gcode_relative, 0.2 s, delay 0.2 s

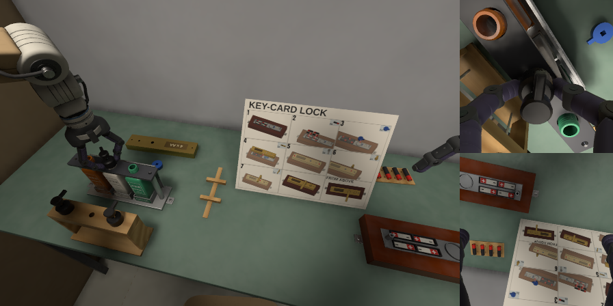R 310 -357 374, 0 0 -100, 0 100 0, 126, tips 0 -74 146, 0 74 147. L 450 361 171, 0 0 -100, 74 -67 0, 26, tips 0 21 145, 0 -21 146. Base. Head 3 49. Camera 95 4 633, 66 3 -75, 5 -100 0

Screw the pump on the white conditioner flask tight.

T2 G91 G1 X0.6 Y0.0 Z-0.2 A0.0 B-0.1 C-25.0 S10.8
